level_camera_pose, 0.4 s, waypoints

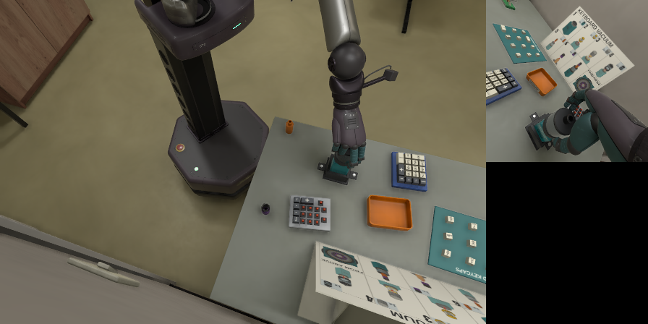R 223 742 396, 1 100 2, 14 2 -99, 63, tips 15 8 124, 24 86 125, 6 86 125, -10 40 66, -21 39 59. Base. Camera 891, -6 89 44, 100 7 0
R556686349501600502514502401063t500500500i500500500m500500500r500500500l500500500 B500500500

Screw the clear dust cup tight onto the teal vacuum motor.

R556685349501600501564501423064l499500500
